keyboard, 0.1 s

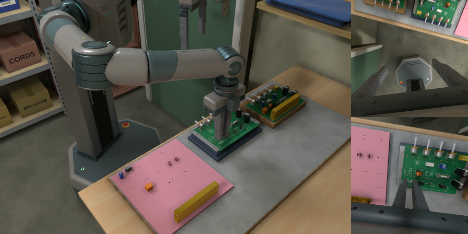R 129 671 724, 0 100 0, 77 0 64, 15. L 52 488 1033, 0 100 0, -47 0 -88, 128. Base. Camera 753, -2 64 77, 100 2 0

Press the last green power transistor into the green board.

R> f3 x15
